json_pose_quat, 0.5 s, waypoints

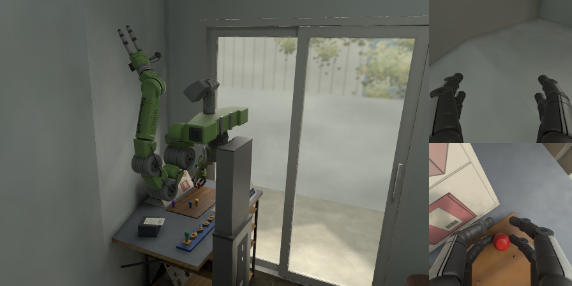R 477 -691 41, 33 -21 -92, -54 -84 0, 26, tips 18 -19 149, 18 23 148, -18 23 148, -18 -22 148. L 263 284 1102, 66 -31 68, 26 -76 -60, 126, tips 18 74 147, 18 -74 147, -18 -74 147, -18 74 147. Base. Camera -709 1454 1099, 42 -86 -28, -90 -44 2
{"right": {"position": [0.477, -0.691, 0.041], "rotation": [0.057, 0.941, -0.274, 0.193], "gripper": 0.026, "thumb": [0.018, -0.019, 0.149], "index": [0.018, 0.023, 0.148], "middle": [-0.018, 0.023, 0.148], "ring": [-0.018, -0.022, 0.148]}, "left": {"position": [0.263, 0.284, 1.102], "rotation": [0.235, -0.306, 0.258, -0.886], "gripper": 0.126, "thumb": [0.018, 0.074, 0.147], "index": [0.018, -0.074, 0.147], "middle": [-0.018, -0.074, 0.147], "ring": [-0.018, 0.074, 0.147]}, "base": [0.000, 0.000, 0.000]}

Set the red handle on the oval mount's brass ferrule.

{"right": {"rotation": [0.056, 0.941, -0.273, 0.193], "gripper": 0.004, "thumb": [0.018, -0.008, 0.147], "index": [0.018, 0.011, 0.147], "middle": [-0.018, 0.011, 0.148], "ring": [-0.018, -0.010, 0.147]}, "left": {"position": [0.263, 0.285, 1.102], "rotation": [0.234, -0.306, 0.256, -0.887]}}
